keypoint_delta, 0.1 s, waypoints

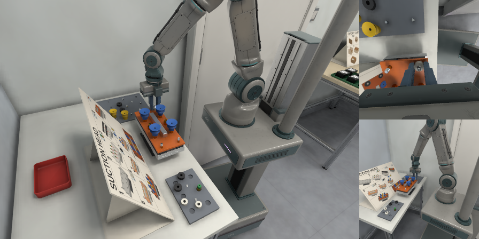R -74 522 726, 0 100 0, 87 0 49, 20. Base. Camera 621, 4 63 78, 100 -7 0

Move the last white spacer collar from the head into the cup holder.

R499477501518500508483500489 B500500500
